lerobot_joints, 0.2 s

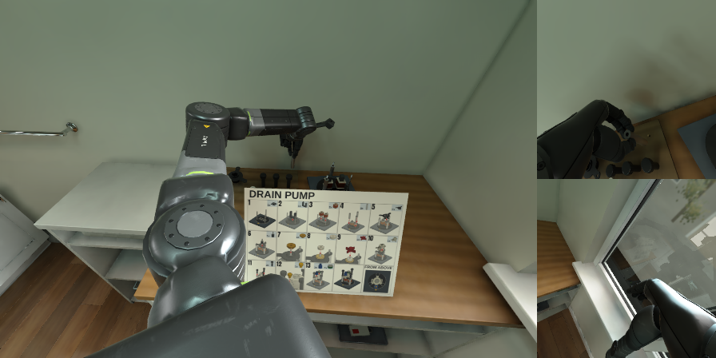R joints 107 49 -65 108 -100 103 -125, 443 -211 1308, 0 0 -100, 100 0 0, 96, tips 15 -12 123, 21 106 124, 4 106 125, -13 107 122, -28 104 102. L joints 85 80 -97 75 53 -69 84, 422 689 999, 0 2 -100, -23 -97 -2, 6, tips 16 -35 124, 24 -59 125, 6 -55 125, -10 -41 57, -22 -42 51. Torso joints 385. Base. Head 65 41. Camera 28 79 1485, 32 69 -65, 91 -42 0
{"right_j1.pos": 106.9, "right_j2.pos": 49.0, "right_j3.pos": -65.1, "right_j4.pos": 107.9, "right_j5.pos": -99.8, "right_j6.pos": 102.8, "right_j7.pos": -125.0, "right_grip.pos": 100, "right_thumb_x.pos": 15.0, "right_thumb_y.pos": -12.0, "right_thumb_z.pos": 123.1, "right_index_x.pos": 21.1, "right_index_y.pos": 105.6, "right_index_z.pos": 124.2, "right_middle_x.pos": 3.9, "right_middle_y.pos": 106.3, "right_middle_z.pos": 125.3, "right_ring_x.pos": -12.5, "right_ring_y.pos": 106.7, "right_ring_z.pos": 121.6, "right_little_x.pos": -28.1, "right_little_y.pos": 104.4, "right_little_z.pos": 102.2, "left_j1.pos": 85.0, "left_j2.pos": 79.8, "left_j3.pos": -97.5, "left_j4.pos": 75.4, "left_j5.pos": 53.2, "left_j6.pos": -69.2, "left_j7.pos": 83.5, "left_grip.pos": 6, "left_thumb_x.pos": 16.0, "left_thumb_y.pos": -35.5, "left_thumb_z.pos": 124.0, "left_index_x.pos": 23.7, "left_index_y.pos": -58.7, "left_index_z.pos": 125.2, "left_middle_x.pos": 6.0, "left_middle_y.pos": -54.7, "left_middle_z.pos": 125.1, "left_ring_x.pos": -10.2, "left_ring_y.pos": -41.3, "left_ring_z.pos": 56.7, "left_little_x.pos": -21.6, "left_little_y.pos": -41.6, "left_little_z.pos": 51.2, "t1.pos": 384.6, "forward.pos": 0.0, "left.pos": 0.0, "turn_left.pos": 0.0, "pan.pos": 65.1, "tilt.pos": 40.8}

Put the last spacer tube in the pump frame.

{"right_j1.pos": 107.0, "right_j2.pos": 48.9, "right_j3.pos": -65.1, "right_j4.pos": 107.8, "right_j5.pos": -99.8, "right_j6.pos": 102.9, "right_j7.pos": -125.1, "right_grip.pos": 100, "right_thumb_x.pos": 14.9, "right_thumb_y.pos": -12.0, "right_thumb_z.pos": 123.1, "right_index_x.pos": 21.1, "right_index_y.pos": 105.6, "right_index_z.pos": 124.3, "right_middle_x.pos": 3.9, "right_middle_y.pos": 106.3, "right_middle_z.pos": 125.3, "right_ring_x.pos": -12.6, "right_ring_y.pos": 106.7, "right_ring_z.pos": 121.6, "right_little_x.pos": -28.2, "right_little_y.pos": 104.3, "right_little_z.pos": 102.2, "left_j1.pos": 86.5, "left_j2.pos": 76.6, "left_j3.pos": -96.5, "left_j4.pos": 77.3, "left_j5.pos": 53.1, "left_j6.pos": -68.9, "left_j7.pos": 79.1, "left_grip.pos": 0, "left_thumb_x.pos": 15.3, "left_thumb_y.pos": -47.0, "left_thumb_z.pos": 120.0, "left_index_x.pos": 22.4, "left_index_y.pos": -52.0, "left_index_z.pos": 123.0, "left_middle_x.pos": 5.6, "left_middle_y.pos": -48.3, "left_middle_z.pos": 122.0, "left_ring_x.pos": -10.4, "left_ring_y.pos": -42.5, "left_ring_z.pos": 56.2, "left_little_x.pos": -21.3, "left_little_y.pos": -41.6, "left_little_z.pos": 51.1, "t1.pos": 384.3, "forward.pos": 0.0, "left.pos": 0.1, "turn_left.pos": 0.0, "pan.pos": 65.1, "tilt.pos": 40.8}
